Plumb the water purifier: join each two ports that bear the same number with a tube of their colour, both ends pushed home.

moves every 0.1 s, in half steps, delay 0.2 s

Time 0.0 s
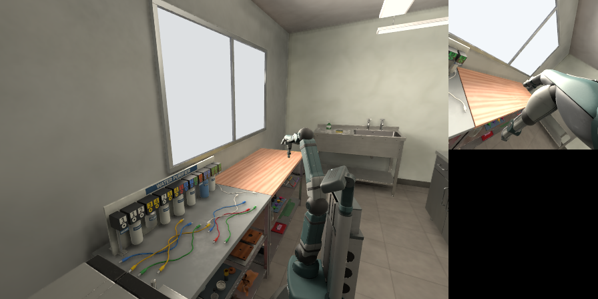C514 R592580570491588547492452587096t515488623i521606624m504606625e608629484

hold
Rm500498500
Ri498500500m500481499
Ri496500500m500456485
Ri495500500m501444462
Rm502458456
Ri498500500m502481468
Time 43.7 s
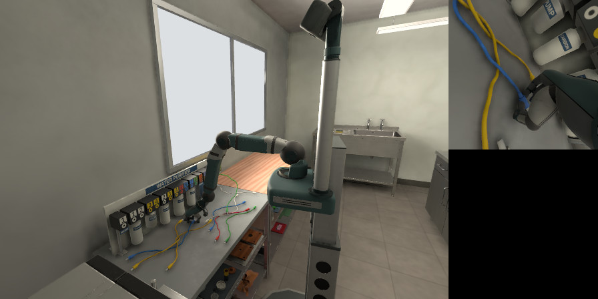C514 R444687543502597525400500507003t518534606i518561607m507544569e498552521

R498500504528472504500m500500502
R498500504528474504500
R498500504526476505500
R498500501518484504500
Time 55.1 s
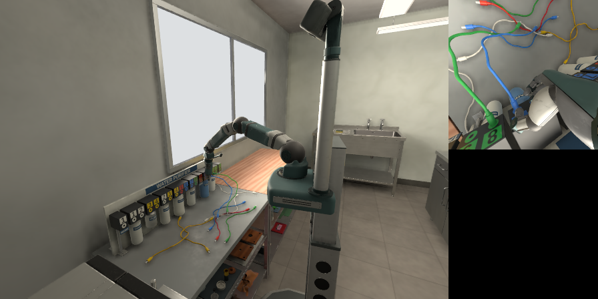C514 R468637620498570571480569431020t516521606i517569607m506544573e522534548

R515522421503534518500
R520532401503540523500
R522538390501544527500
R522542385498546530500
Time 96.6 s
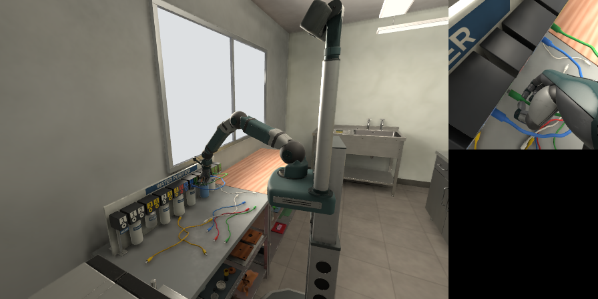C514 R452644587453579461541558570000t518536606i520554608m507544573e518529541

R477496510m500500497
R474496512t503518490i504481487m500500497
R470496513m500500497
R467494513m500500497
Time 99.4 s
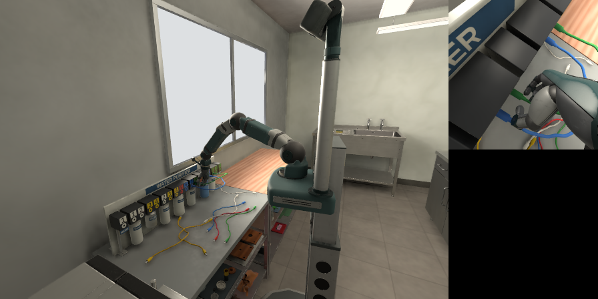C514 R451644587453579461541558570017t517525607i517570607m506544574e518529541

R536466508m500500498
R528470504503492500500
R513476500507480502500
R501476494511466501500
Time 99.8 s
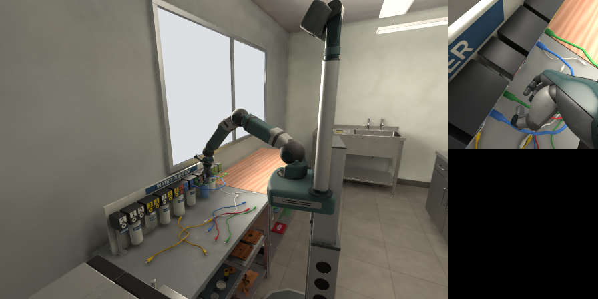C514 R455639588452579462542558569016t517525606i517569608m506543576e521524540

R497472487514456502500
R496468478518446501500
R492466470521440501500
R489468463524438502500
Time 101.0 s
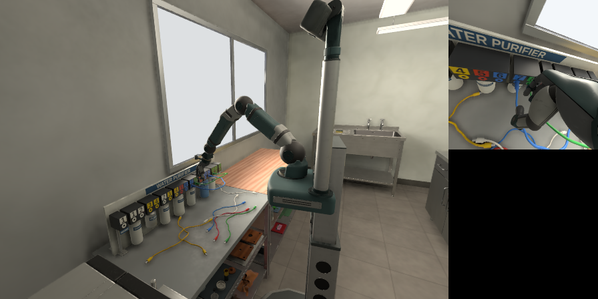C514 R453628570497596472444521580016t517525606i517569608m506543574e523508527

R473546442530440497500
R469560443530442497500
R465572444532442498500
R459588446532442498500
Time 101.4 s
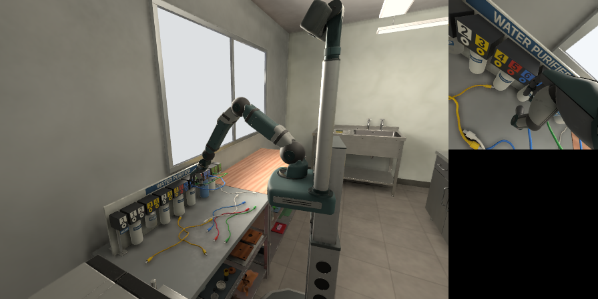C514 R449636559506600494416508553016t517525606i517569608m506543574e517512523

R454598450533446500500
R455596461527454499500
R462582474521466501500
R472562486516478501500
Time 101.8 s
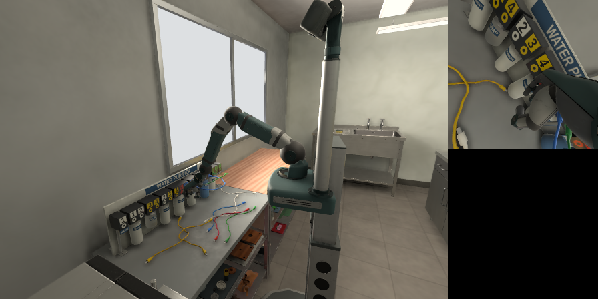C514 R441654550505598519402501517016t517525606i517569608m506543574e506527521

R482542493511486501500
R490522497
R496506498501498502500
hold
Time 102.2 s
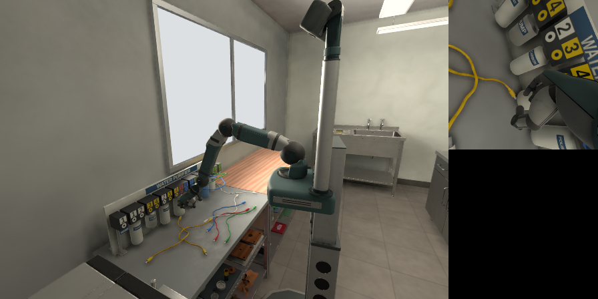C514 R435666548501596529400501502016t517525606i517569608m506543574e502537520

hold
R490514500t501504500i501495500
R480526503500498500500
R469536506t500501500i500499500
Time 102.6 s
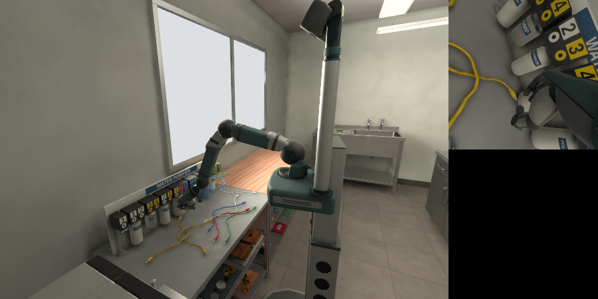C514 R435666548501596529400500502016t517525606i517569608m506543574e501538520

R466536508t500505498i500495497m500500499
R465538510t500502500i500499500m500501500
R466538511t500503499i501494498m500500499
R467538513t500499501i500501501m500500501
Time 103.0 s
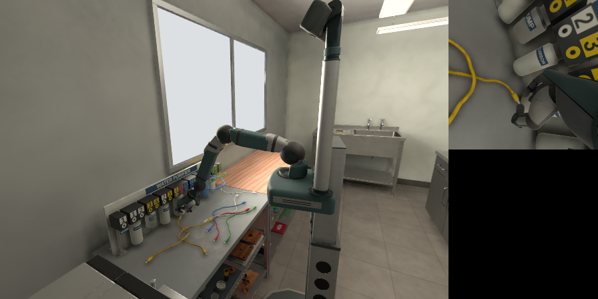C514 R430672549501596529400501501010t517529606i517565608m506543574e499545520

R470538513
R476534511
R483530508
R489524506
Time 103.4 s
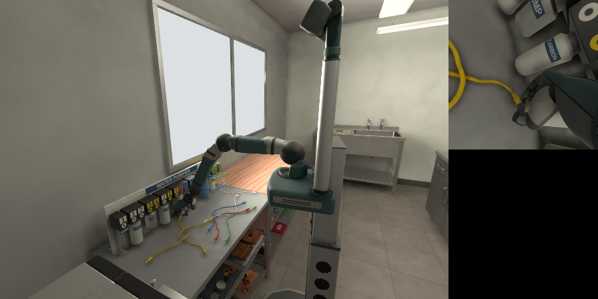C514 R422681552501596529400501501008t517530606i518563608m506543574e498559521

R494522502
R497516502
R498512501
R498506501
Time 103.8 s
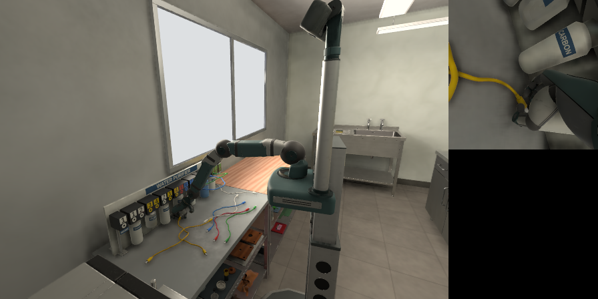C514 R420686553501596529400500501009t517530607i518564608m506543575e498565521

hold
hold
Rt500503499i500498500m500500499
Rt501509496i501492497m500500497
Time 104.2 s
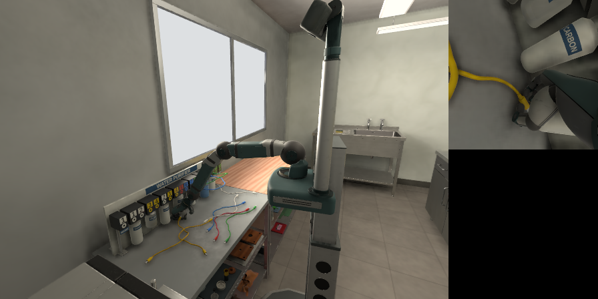C514 R420687553500596529400500501009t517530607i518564607m506543575e498565521

Rt501515493i502487494
Rt501514494i502488494m500500497
R501500502502498499500t501508497i501493497m500500497
R503500500504494499500t501503499i501497499m500500497
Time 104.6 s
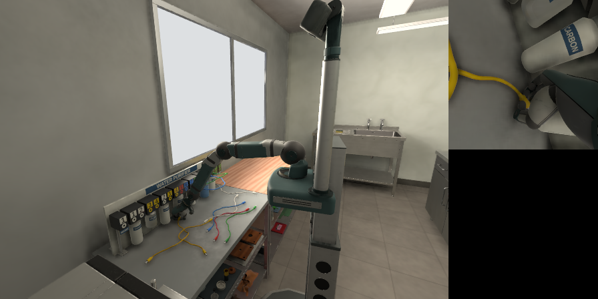C514 R420687553501596529400500501001t518536604i518559606m506543571e498566521

R506500498511488501500t500498501i500500501m500500497
R514500495517482502500t500498501i500501501m500500497
R522500493521478501500m500500497
R530500492524476502500t500501500i500498500m500501499
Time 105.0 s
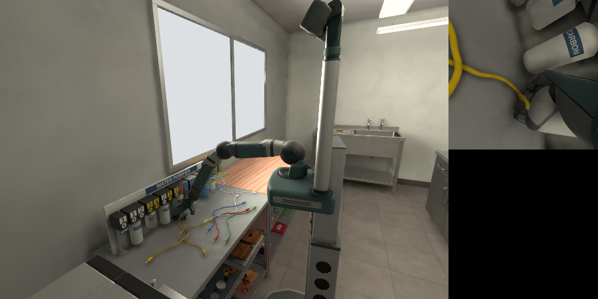C514 R421687553497593536400500494003t518534606i518561607m506543568e498564521

R530502492525476503500
R524502492526476505500i500498500m500500502
R516502495521482504500i500499500m500500503
Rt499500500
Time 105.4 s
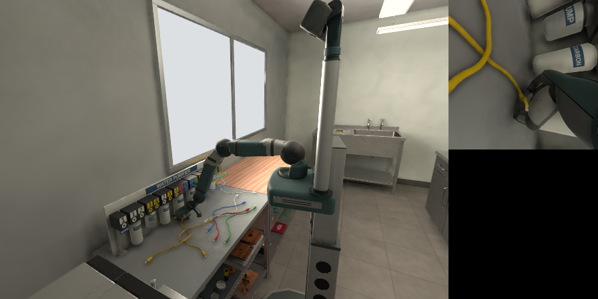C514 R426686552488586550403500478003t518534606i518560607m506544567e497561520

R503502500503498500500m500500503
Ri500499500
Rm500500502
Rm500500502
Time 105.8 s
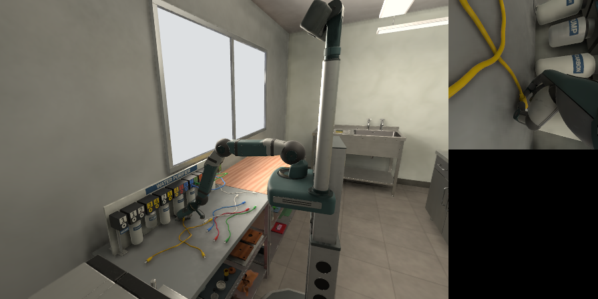C514 R427686552485583554403500474004t518534606i518561608m506544570e497561520

hold
Rt500502500i500497499
Rt501508497i502491496m500500499
Rt502516492i503485491m500500497
Rt503520488i504481488
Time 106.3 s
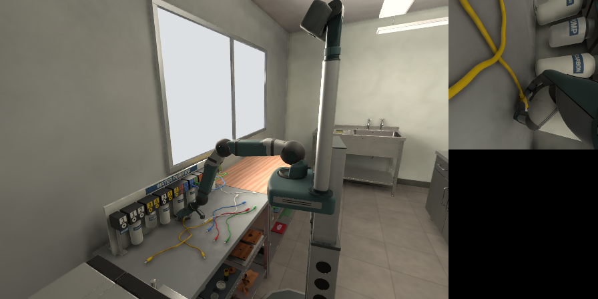C514 R427686552485583554403500474003t518534606i518561608m506544572e497561520

Rt503520488m500500497
Rm500500497
Rm500500497
R502494499502498496500m500500497
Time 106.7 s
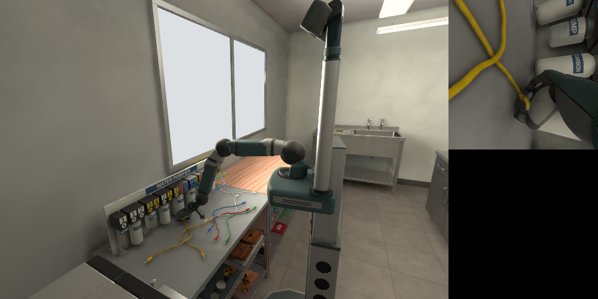C514 R427686552485583554403500474000t518536605i519559607m506544568e497561520

R503486498504494495500m500500497
R506474491506490491500t502517490i503483490
R509466486507486487500t502513493i503486492m500501497
R510450477509482483500t501509495i501490494
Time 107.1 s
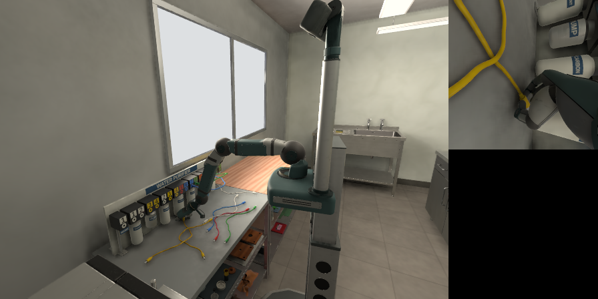C514 R427685551486583555404502472000t518537605i519559607m506544565e497560520

R512440470511476479500t501507496i502491495
R514434466512472476500t501509495m500501499
R516434465512472476500t502512494i503489494m500501500
R514436466512472476500t502514492i503487492
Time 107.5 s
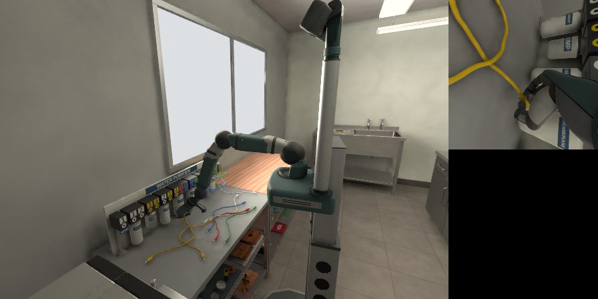C514 R429676547488580558409515461001t518536606i518559607m506545562e497548517

R512438466510470477500t502516491i502485491
R508440468510470477500t502517490i501483489
R505442471510470477500t503519488i503482488
R498442474510468477500
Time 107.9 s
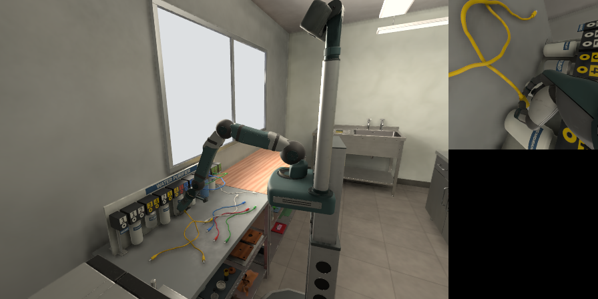C514 R433661539488577563425535443001t517536605i519559607m506545562e501531511

R487442477509468476500t503519489
R472444486507470477500
R460450493509470478500t503515492i503485491
R456464501505472481500t502512494i502488493
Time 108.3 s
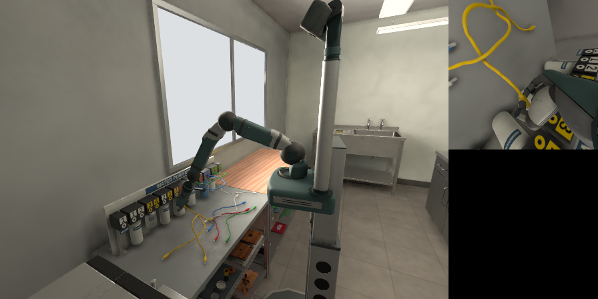C514 R431649534486574565446550432001t518536605i519559607m506546562e503524507

R458478507505478484500t502508496i502491495m500500499
R467490510503484488500t501507497i502492496
R482498509501490492500m500499500
R492502506m500500501
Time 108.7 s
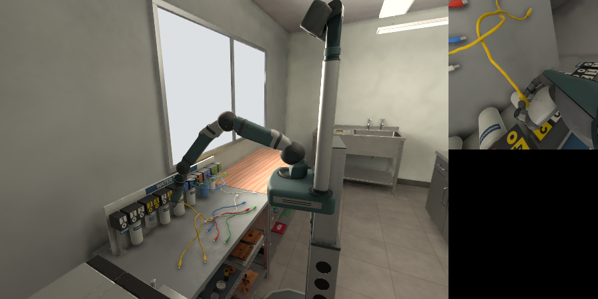C514 R423643535483574566466558426001t518536605i518559607m506546562e501527507

hold
R500500500500500500500
hold
hold
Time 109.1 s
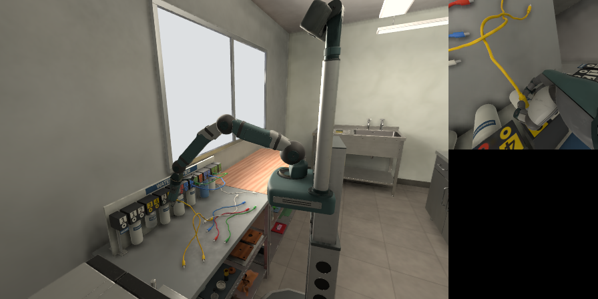C514 R421643535484574566470560426002t519535606i519559607m506545562e500529507

R498500501499506498500
R495500504496512498500
R493500508495514496500
R490500507495512496500
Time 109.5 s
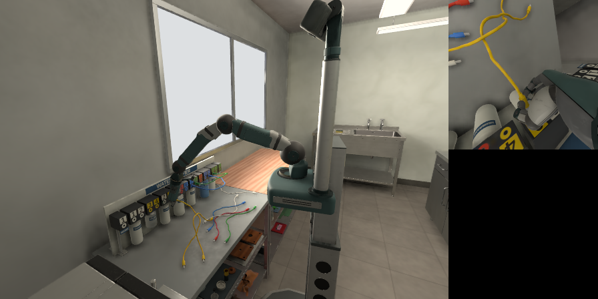C514 R421643535486574565468559426002t519535606i519559607m506545563e500530507

R490500507
R489502506499502498500
R489500506
R491500504
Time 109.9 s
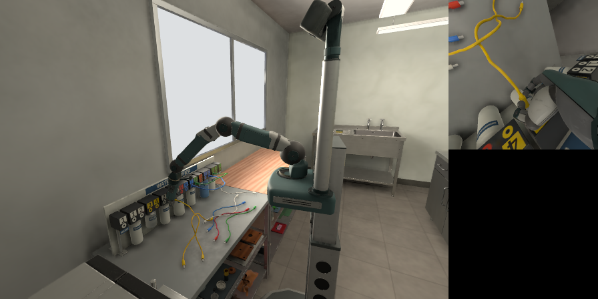C514 R420643537491576564465558427002t519535606i519559607m506545563e499532508

R494498505502498503500
R494496505504494509500t500511495i501490495
R495496504506492511500t500513493i501488493
R492498503506490511500t500515492i502486492
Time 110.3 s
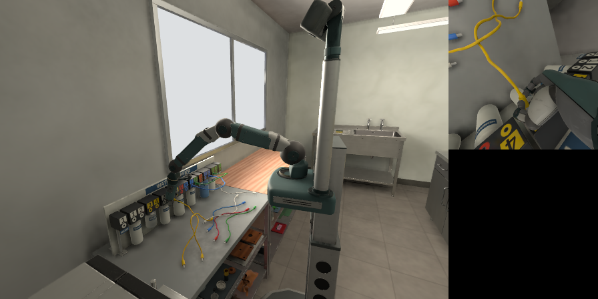C514 R418643538490576565465558427002t519536606i519559607m506545563e499533508

R489498506503494508500t501516491i504484491
R484498509t501518489i504483489
R481496512501500502500t500519488i504482488
R500498500t499518489
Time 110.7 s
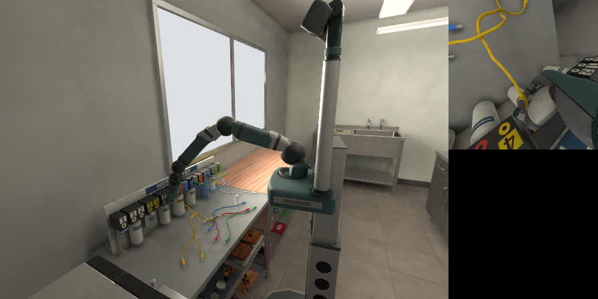C514 R418643538483573566465558427001t520536605i518559607m506545563e500531508

Rt499518489i504482490
hold
hold
hold
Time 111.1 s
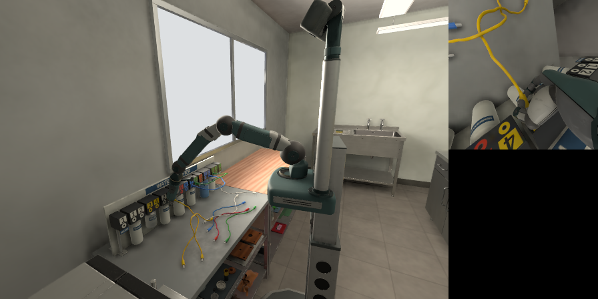C514 R418643538482573566465558427000t520537605i518559606m506545563e500530508

hold
hold
R505498496500500500500
R511498491
Rt501517490i504483490
